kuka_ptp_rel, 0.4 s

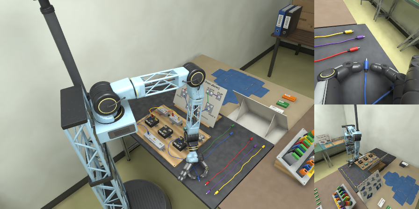R joints -4 89 -6 101 99 -42 91, 473 -225 11, -18 -75 -64, -98 11 15, 17, tips 0 -21 158, 30 123 159, 0 19 160, -30 123 158. Torso joints 843. Camera 100 -960 1393, 17 74 -66, 94 -32 -11

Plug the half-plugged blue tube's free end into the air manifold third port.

PTP_REL {A1 0.02, A2 0.03, A3 0.01, A4 -0.05, A5 0.01, A6 -0.01, A7 -0.03}
GRIP(5.1)
SET_thumb({thumb_x 0.0, thumb_y 5.0, thumb_z 0.3})
SET_middle({middle_x 0.0, middle_y -6.9, middle_z -0.1})
